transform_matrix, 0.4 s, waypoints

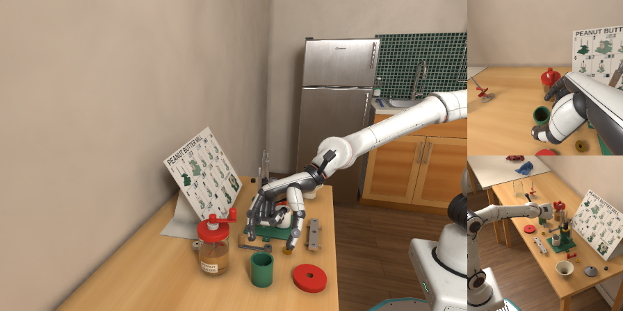R 638 327 121, 4 65 -76, 100 -7 -1, 50, tips 21 17 177, 22 116 178, 9 62 105, -14 57 94, -31 55 84. Base. Camera 545 945 568, 28 -90 -34, -96 -29 -1
matrix: 0.057 0.998 0.041 0.638 0.754 -0.070 0.653 0.327 0.654 -0.006 -0.756 0.121; gripper: 0.050; thumb: 0.021 0.017 0.177; index: 0.022 0.116 0.178; middle: 0.009 0.062 0.105; ring: -0.014 0.057 0.094; little: -0.031 0.055 0.084
base: 0.000 0.000 0.000

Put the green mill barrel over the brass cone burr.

matrix: 0.053 0.998 0.042 0.640 0.747 -0.068 0.662 0.337 0.663 -0.004 -0.749 0.112; little: -0.030 0.056 0.084
base: 0.000 0.000 -0.001
